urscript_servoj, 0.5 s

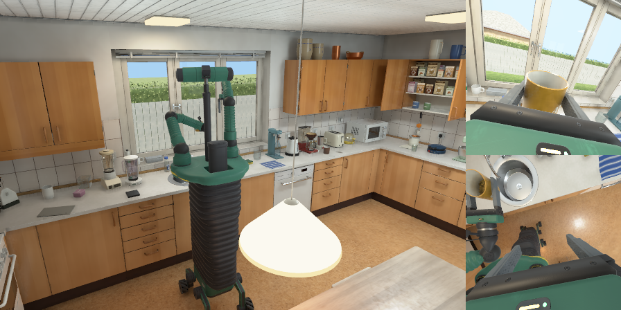R joints 24 5 4 62 0 113 -20, 376 -316 737, 0 0 -100, 0 -100 0, 110. L joints 7 48 73 111 39 -75 115, 598 -141 583, 97 -18 -14, -18 -98 0, 78. Torso joints 900. Base. Camera -1959 798 1161, 85 -43 -30, -45 -89 -1
servoj([0.4239, 0.0888, 0.0748, 1.0786, -0.0054, 1.9737, -0.3499]) # right
rq_move(0) # right
servoj([0.1256, 0.8421, 1.2673, 1.9333, 0.6773, -1.3161, 2.0127]) # left
rq_move(74) # left
set_torso([0.900])
set_base([0.000, 0.000, 0.0000])

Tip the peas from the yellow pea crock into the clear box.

servoj([0.4369, 0.0954, 0.0911, 1.0565, -0.0080, 1.9889, -0.3478]) # right
servoj([0.1303, 0.8334, 1.2736, 1.9309, 0.6859, -1.3099, 2.0073]) # left
rq_move(102) # left
set_torso([0.877])
set_base([0.000, 0.000, 0.0001])
